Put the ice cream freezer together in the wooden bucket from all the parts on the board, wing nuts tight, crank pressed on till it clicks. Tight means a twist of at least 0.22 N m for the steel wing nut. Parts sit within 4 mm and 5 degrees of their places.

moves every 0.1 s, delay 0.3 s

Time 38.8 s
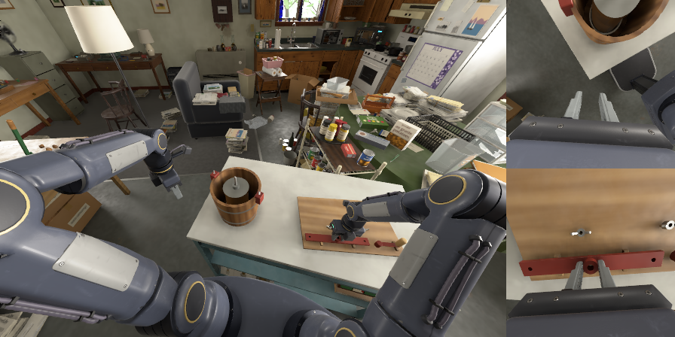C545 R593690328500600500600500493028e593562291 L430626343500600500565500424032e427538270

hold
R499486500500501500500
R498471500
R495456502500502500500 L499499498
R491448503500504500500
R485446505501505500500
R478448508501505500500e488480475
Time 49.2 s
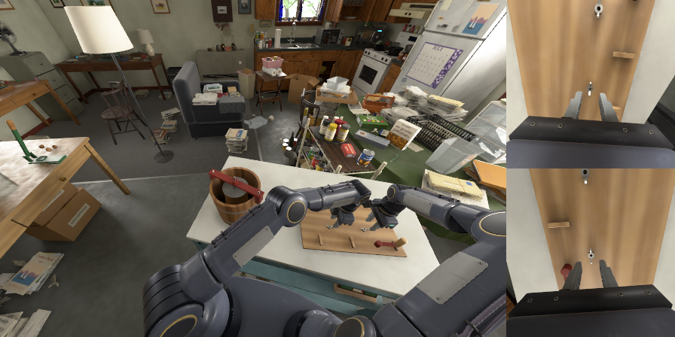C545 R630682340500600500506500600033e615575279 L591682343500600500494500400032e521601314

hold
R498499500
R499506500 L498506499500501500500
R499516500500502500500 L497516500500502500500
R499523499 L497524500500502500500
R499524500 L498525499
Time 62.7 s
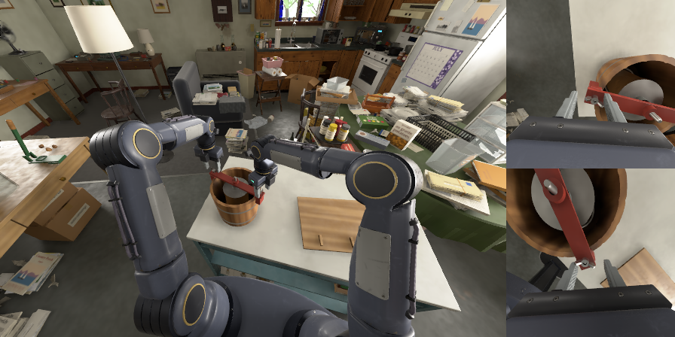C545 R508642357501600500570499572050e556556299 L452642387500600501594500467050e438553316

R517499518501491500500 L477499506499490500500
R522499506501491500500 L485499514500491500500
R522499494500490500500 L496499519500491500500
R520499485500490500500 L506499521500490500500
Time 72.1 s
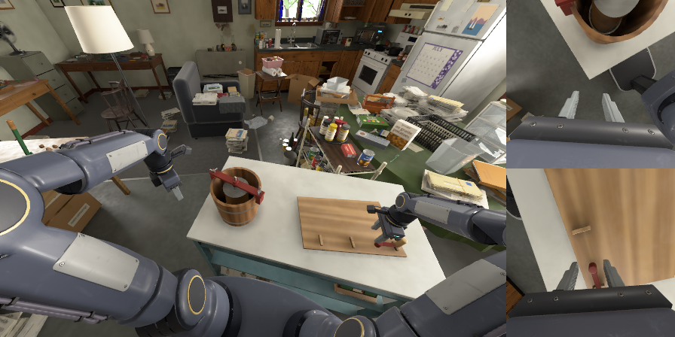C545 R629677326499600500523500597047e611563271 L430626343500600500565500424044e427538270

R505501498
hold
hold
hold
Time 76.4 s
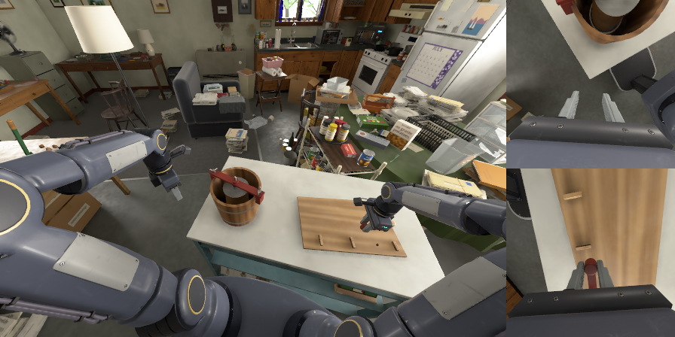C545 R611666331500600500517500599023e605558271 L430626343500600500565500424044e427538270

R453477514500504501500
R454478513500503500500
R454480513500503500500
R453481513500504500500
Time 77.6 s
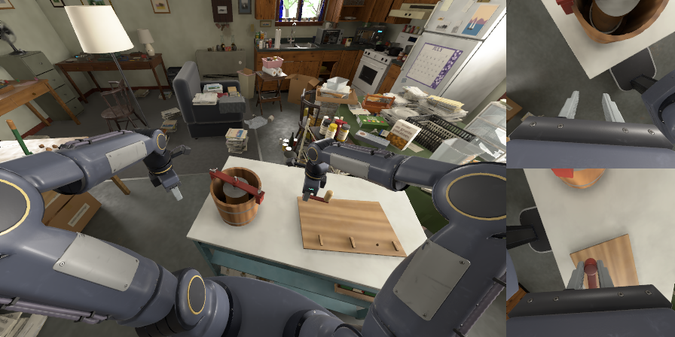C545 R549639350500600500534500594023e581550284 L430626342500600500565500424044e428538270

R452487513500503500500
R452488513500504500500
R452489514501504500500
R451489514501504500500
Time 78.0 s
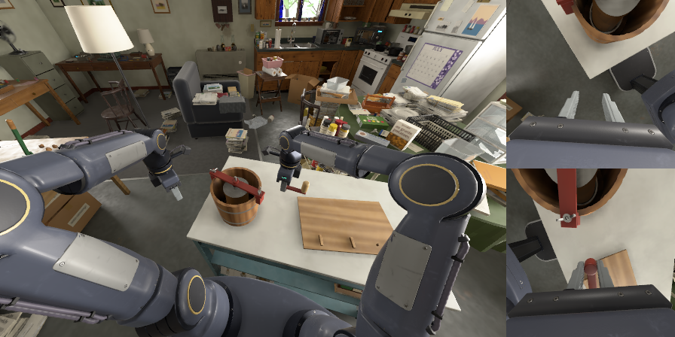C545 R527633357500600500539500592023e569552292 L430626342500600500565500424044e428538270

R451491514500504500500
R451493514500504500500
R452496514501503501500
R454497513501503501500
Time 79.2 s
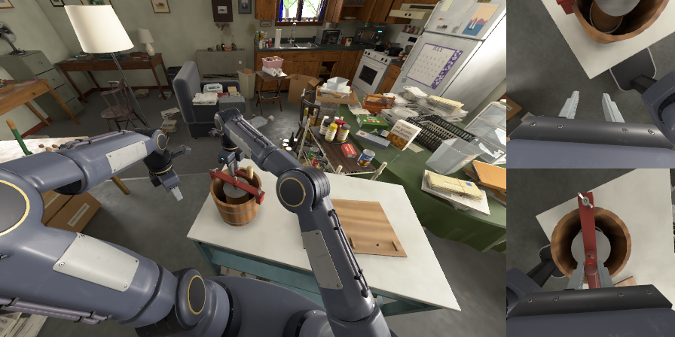C545 R480628371500600500551500586023e527574308 L430627342500600500565500424044e428537269

R502499498
L501499499
R502499498
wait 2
R501505498501501499500
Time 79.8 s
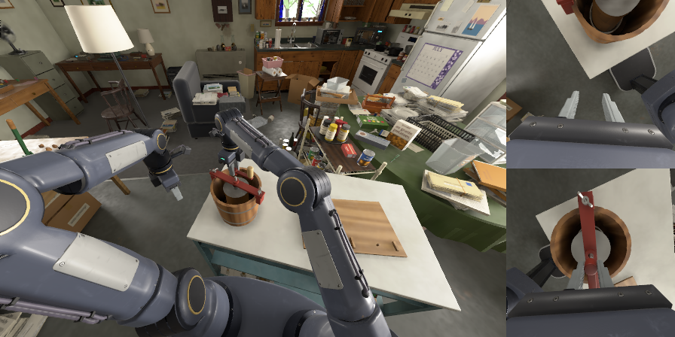C545 R480628371500600500551500586023e527574308 L430627342500600500565500424044e428538270

R501511498501502499500
R501514499
R501514499
R501513498
R501510498
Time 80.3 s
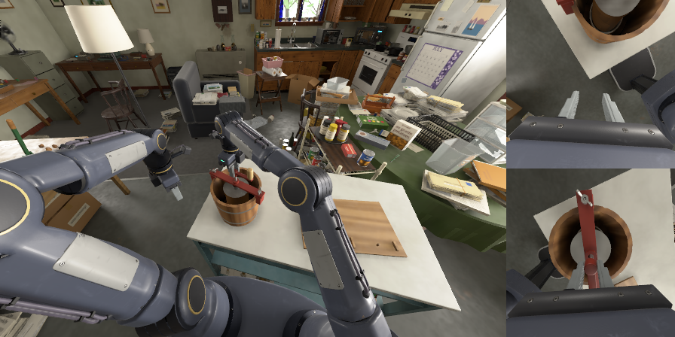C545 R480630371501600501552499585023e528574308 L430627342500600500565500424044e428538270

R501508498
R501507498
R501503499
hold
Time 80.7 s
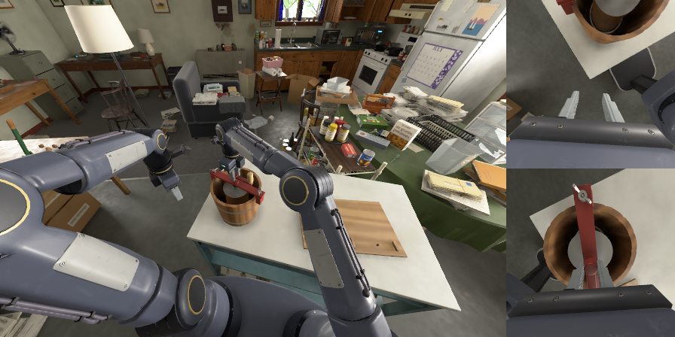C545 R480636371501600501552499585023e529574309 L430627342500600500565500424044e428538270

hold
R501501498500500500511
hold
hold
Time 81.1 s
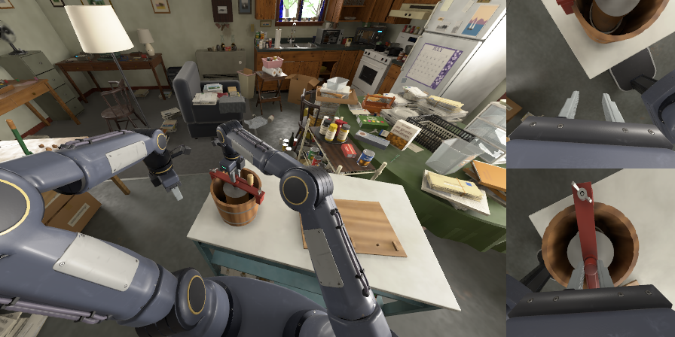C545 R480638371500600500552500585023e529575309 L430627342500600500565500424044e428538270

hold
hold
R501500499
R501498499
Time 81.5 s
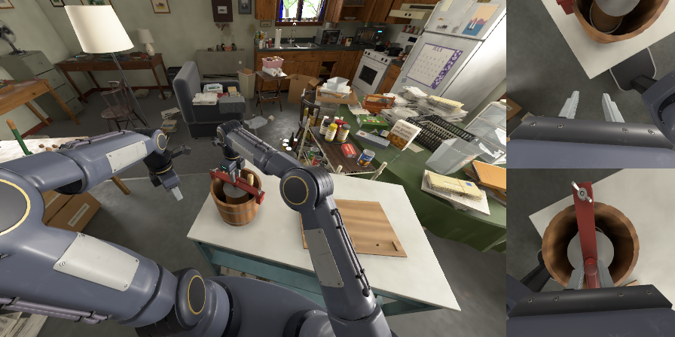C545 R480638371500600500552500585032e529575309 L430627343500600500565500424044e428538270

R501492499
R501486498
R500484498
R500487497
R501493498
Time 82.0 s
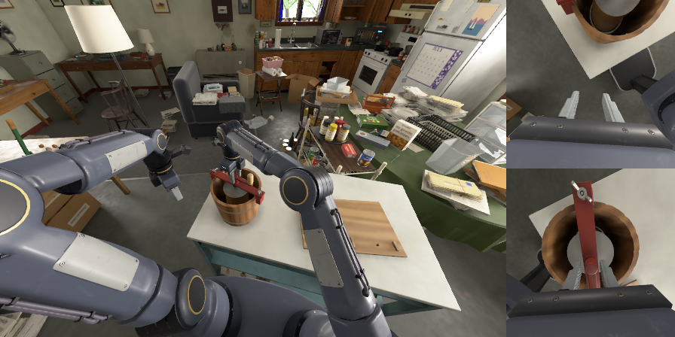C545 R480637371500600500552500585034e529575309 L430627342500600500565500424044e428538270

hold
hold
R501500499501500500466
hold
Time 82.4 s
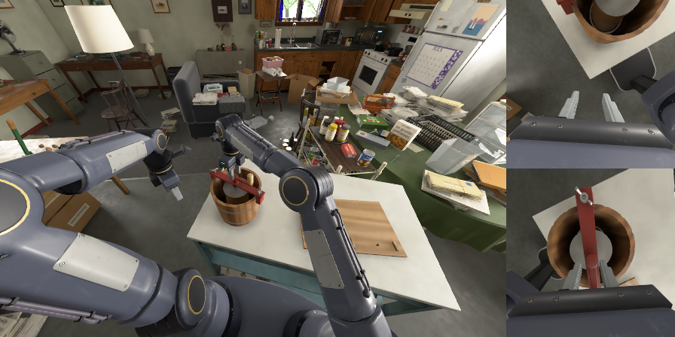C545 R480632371500600500552500585034e529574308 L430627342500600500565500424044e428538270

R501499498500500500500
hold
hold
hold
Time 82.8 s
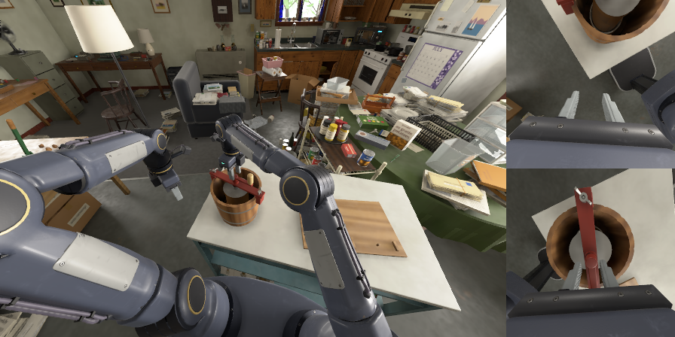C545 R480633371500600501552499585034e529573308 L430627342500600500565500424044e428538270

hold
hold
hold
R501504499
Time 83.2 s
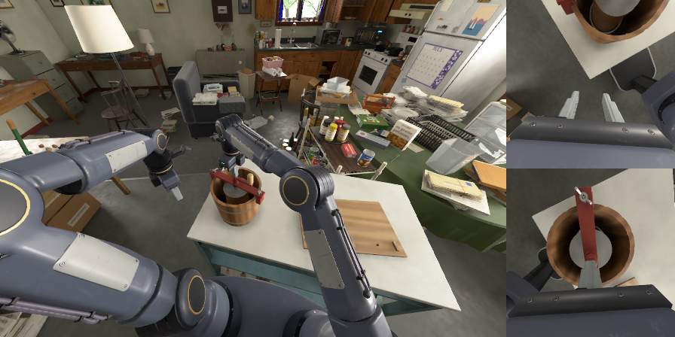C545 R480633371500600501552499585000e529573308 L430627342500600500565500424044e428538270

R501510499
R501512499
R501514498
R501515499
R500513499
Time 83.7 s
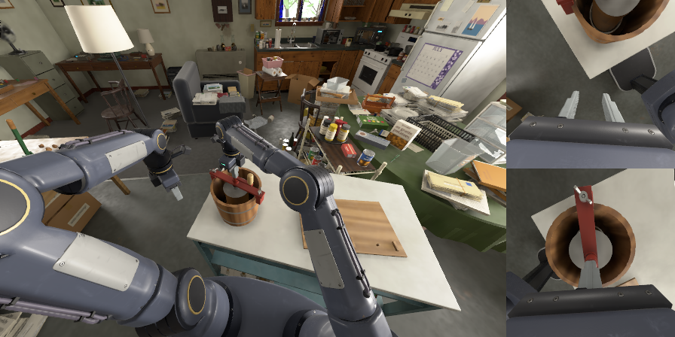C545 R480634371500600501552499585000e529574309 L430626343500600500565500424044e428538270

R500508499
R500502499
R500498499
R500494499500500500536
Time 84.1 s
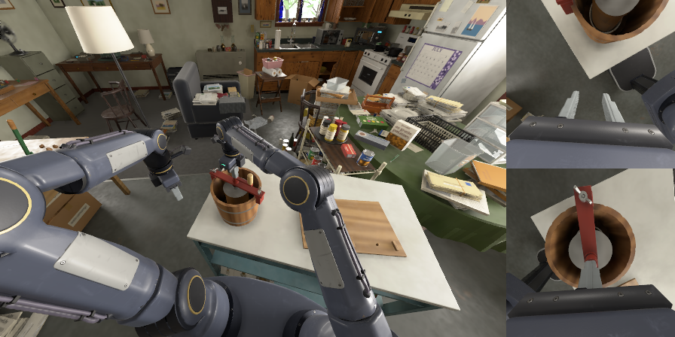C545 R480634371500600502552499585000e529574309 L430627343500600500565500424044e428538271

R501494498
hold
R501498498
hold
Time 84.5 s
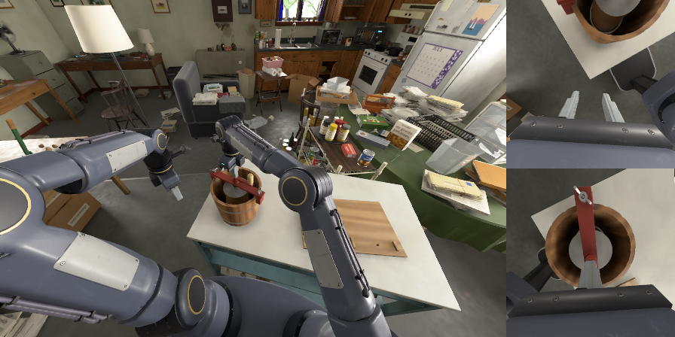C545 R480633371501600500552499585000e528574308 L430627343500600500565500424044e428538270

hold
R501500499
R501505499
R501509499e504504504
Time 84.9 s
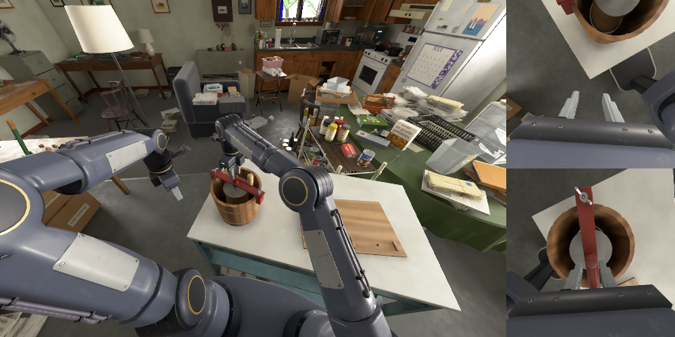C545 R480633371501600501552499585036e528574308 L430626342500600500565500424044e428538270

R501510499
R501508499
R501504499
hold
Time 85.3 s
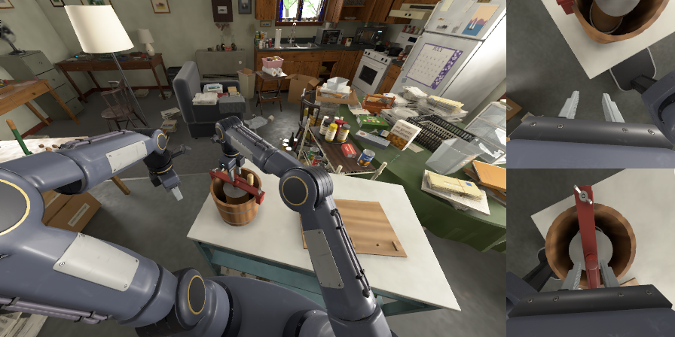C545 R480635371501600500552499585036e529574309 L430627342500600500565500424044e428538270

hold
R501500499500500500464
hold
R501499498
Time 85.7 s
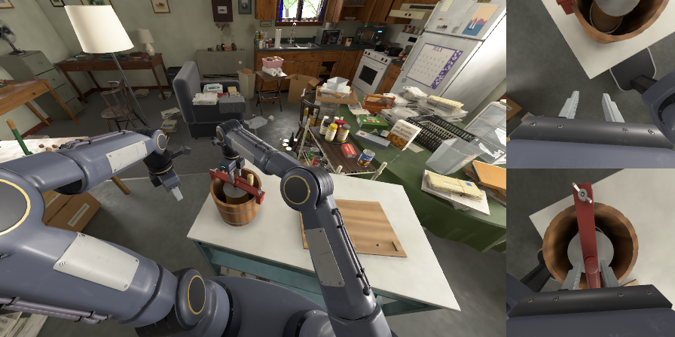C545 R480637371501600501552499585036e529575309 L430627342500600500565500424044e428538270

hold
hold
hold
R501498499
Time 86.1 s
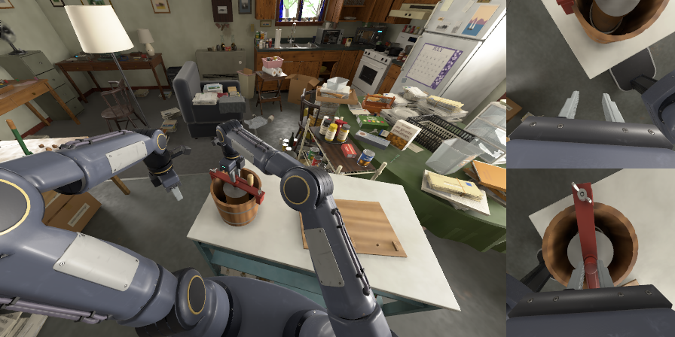C545 R480637371501600501552499585024e530575309 L430627342500600500565500424044e428538270

R501492499
R501486498
R501483498
R501485498
R501490498
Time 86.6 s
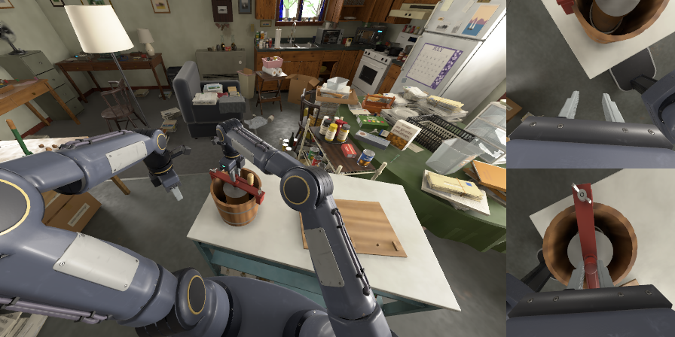C545 R480636371501600500552499585023e529575309 L430627342500600500565500424044e428538269

hold
hold
hold
R501503499
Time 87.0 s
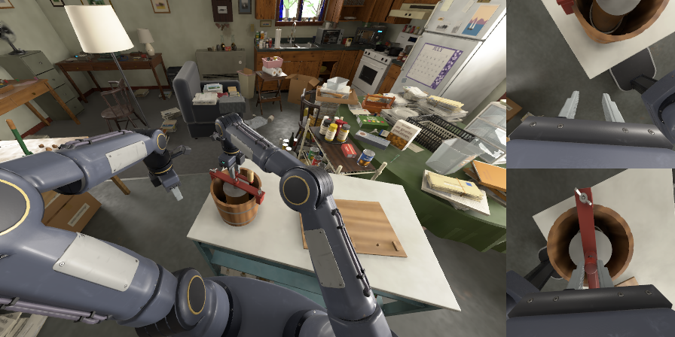C545 R480632371501600500552499585023e529574309 L430627342500600500565500424044e428537269

R501510499
R501513498
R501512498500500500521
R501506498
hold
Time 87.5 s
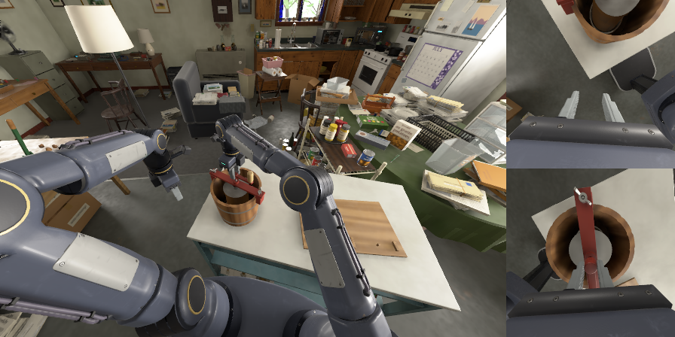C545 R480635371500600501552499585023e529575309 L430627342500600500565500424044e428538269

hold
hold
hold
R501498499
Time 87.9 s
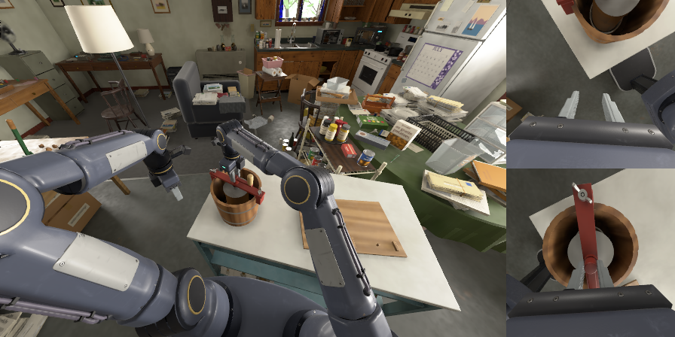C545 R480637371500600501552499585023e530575309 L430627342500600500565500424044e428538270

R501487499
R501475497
R502465489
R502459479
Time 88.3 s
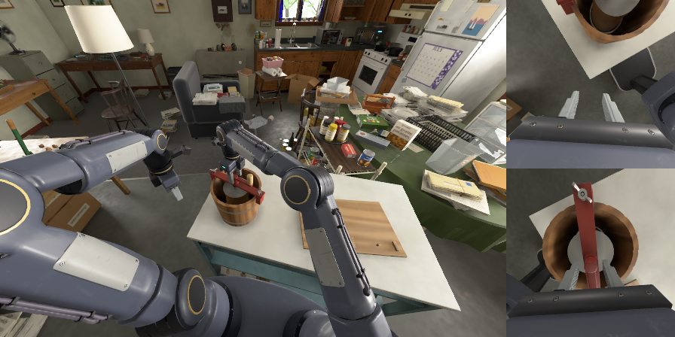C545 R480637371500600501552499585044e530575309 L430627342500600500565500424044e428538270

R503464467
R505474458
R505481451
R504488448
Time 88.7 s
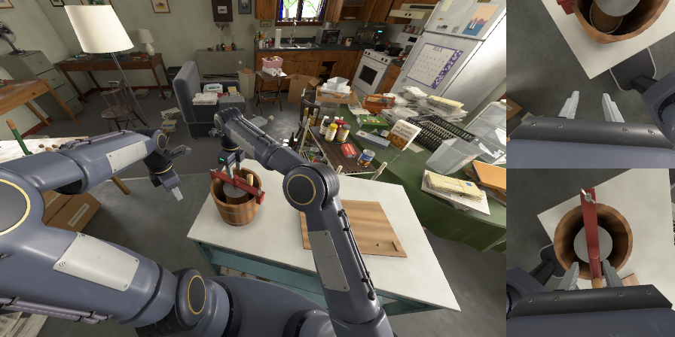C545 R481623367500600501552499585044e530569305 L430627342500600500565500424044e428538269

R504493448
R505496450
R505498461
R503499474
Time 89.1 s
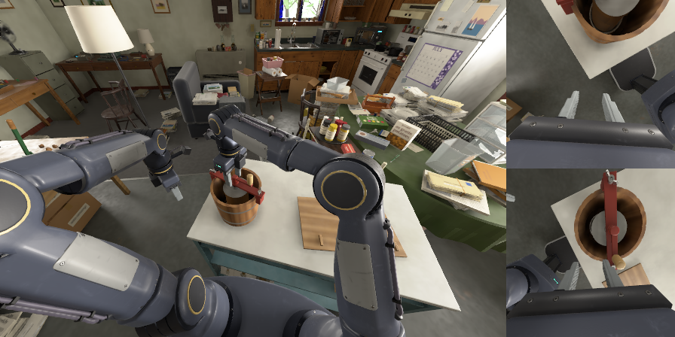C545 R482615347500600501552499585044e540553294 L430627343500600500565500424044e428538270

R501499486
R501499494
hold
hold
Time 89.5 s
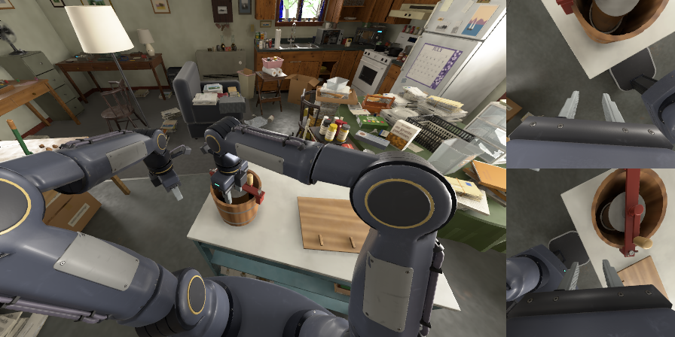C545 R484614331500600501552499585044e547545285 L430627343500600500565500424044e428538270

hold
hold
hold
hold
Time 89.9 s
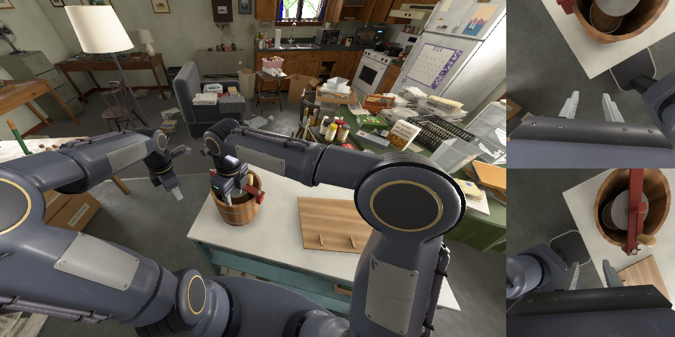C545 R484614329500600501552499585044e547545284 L430627343500600500565500424044e428538270

hold
hold
hold
hold
